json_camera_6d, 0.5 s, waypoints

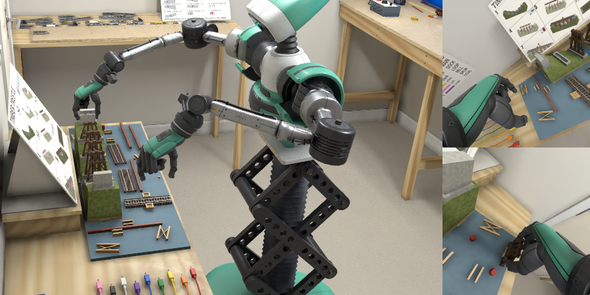R -483 -113 2174, -5 89 45, -96 8 -27, 30, tips 15 16 124, 15 78 125, 6 44 74, -10 40 66, -21 39 60. L -165 70 1550, -5 89 46, 96 -9 28, 39, tips 15 -10 125, 15 -83 125, 6 -44 74, -10 -40 66, -21 -39 60. Base. Camera 981, 6 -89 -46
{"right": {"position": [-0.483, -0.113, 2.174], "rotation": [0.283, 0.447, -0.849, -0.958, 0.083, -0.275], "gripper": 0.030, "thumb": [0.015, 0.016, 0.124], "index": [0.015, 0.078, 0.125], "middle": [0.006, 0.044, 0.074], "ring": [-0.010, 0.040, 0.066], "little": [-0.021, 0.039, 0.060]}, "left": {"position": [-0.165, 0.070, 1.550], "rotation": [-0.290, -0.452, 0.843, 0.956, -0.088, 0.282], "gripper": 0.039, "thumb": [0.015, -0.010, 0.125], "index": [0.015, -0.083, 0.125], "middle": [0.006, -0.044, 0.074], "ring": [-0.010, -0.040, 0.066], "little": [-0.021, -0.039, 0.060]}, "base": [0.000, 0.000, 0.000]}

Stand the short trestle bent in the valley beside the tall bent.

{"right": {"position": [-0.483, -0.113, 2.175], "rotation": [0.282, 0.447, -0.849, -0.958, 0.083, -0.275], "gripper": 0.012, "thumb": [0.016, 0.041, 0.119], "index": [0.017, 0.053, 0.120], "middle": [0.006, 0.044, 0.069], "ring": [-0.010, 0.040, 0.061], "little": [-0.020, 0.040, 0.055]}, "left": {"position": [-0.164, 0.070, 1.550], "rotation": [-0.290, -0.453, 0.843, 0.956, -0.088, 0.282], "gripper": 0.039, "thumb": [0.015, -0.010, 0.125], "index": [0.015, -0.083, 0.125], "middle": [0.006, -0.044, 0.074], "ring": [-0.010, -0.040, 0.065], "little": [-0.021, -0.039, 0.060]}, "base": [0.000, 0.000, 0.000]}
